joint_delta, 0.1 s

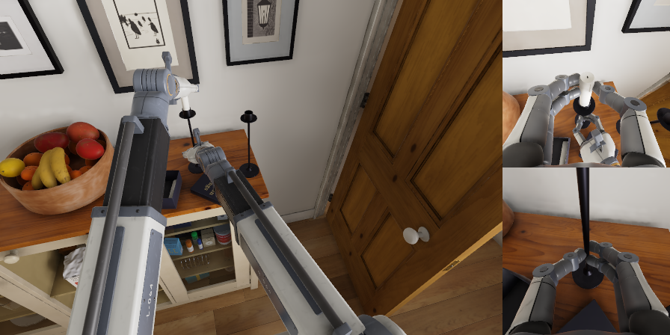R joints -14 86 111 -1 -27 91, 770 5 1025, 84 20 -51, 24 -97 1, 0, tips 0 -8 145, 12 9 147, -12 7 146. L joints -13 111 145 0 -52 91, 771 7 1262, 84 -19 -51, -21 -98 0, 14, tips 0 16 145, 12 -15 147, -12 -15 146. Torso joints 676. Camera 40 -20 1648, 68 -17 -71, -24 -97 0

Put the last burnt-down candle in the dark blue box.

R500500500500501500500t500514493i500486493m500489496 L500506503501495499486t500484493i500514495m500511496
